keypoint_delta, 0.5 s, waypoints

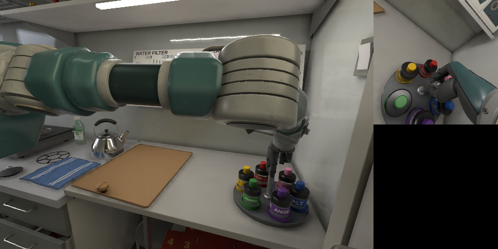R 296 323 566, -1 100 0, 37 0 93, 11, tips 15 31 124, 24 56 125, 6 59 126, -10 40 60, -21 40 54. Base. Camera 1303, 0 27 96, 100 0 0

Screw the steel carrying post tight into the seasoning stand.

R500500499502499494498499505t500499500i500502500m500501500r500500499l500500500 B500500500
